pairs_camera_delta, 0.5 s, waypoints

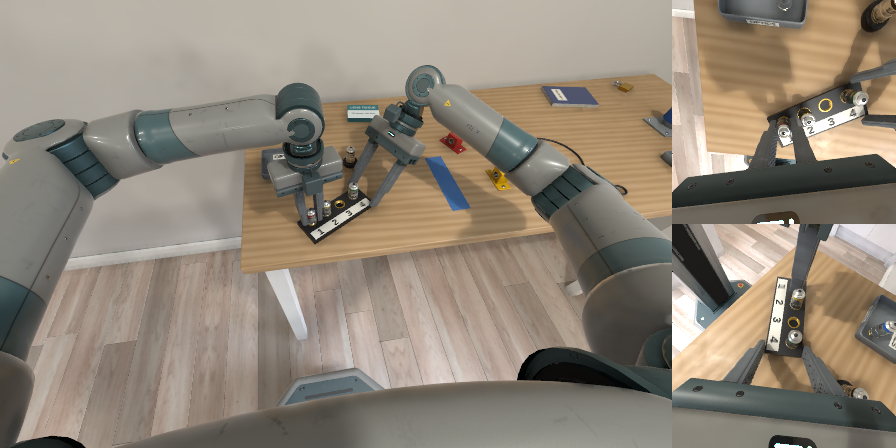R 68 -79 696, -43 75 50, -62 -65 45, 70. L -56 -17 642, -1 57 82, 92 -32 23, 23. Camera 552, 0 -57 -82

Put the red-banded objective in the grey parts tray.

R: position x=+0 y=+3 z=+3 rotation rx=-0.1 ry=+0.1 rz=-0.2 grip=-10 | L: position x=+0 y=-3 z=-3 rotation rx=+0.4 ry=-34.3 rz=-50.0 grip=-23
